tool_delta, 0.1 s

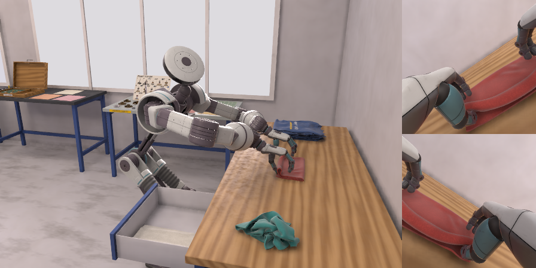R 445 745 1656, 32 94 -10, 90 -34 -29, 45, tips 21 25 153, 30 91 154, 6 90 154. L 518 744 1876, 33 94 -11, -89 34 29, 44, tips 21 -26 153, 30 -91 155, 6 -90 155. Base. Camera 1587, 0 31 95, 100 0 0

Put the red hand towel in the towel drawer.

R500500499500500500499t500501500i500499500m500500500 L500500500500500500499t500500500i500501500m500500500 B500500500
